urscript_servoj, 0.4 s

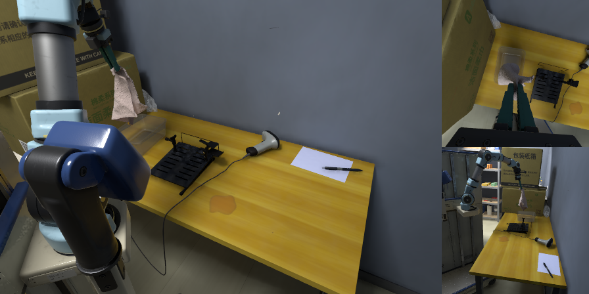R joints 26 19 29 90 157 -61 46, 730 -211 387, 24 -19 -95, -59 -81 1, 6. Torso joints 644. Camera -304 -325 695, 79 -21 -57, -27 -96 -3
servoj([0.4514, 0.3359, 0.5028, 1.5664, 2.7331, -1.0577, 0.8036])
rq_move(234)
set_torso([0.644])

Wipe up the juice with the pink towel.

servoj([0.5155, 0.1628, 0.4443, 1.7776, 2.7341, -0.9922, 0.9507])
rq_move(239)
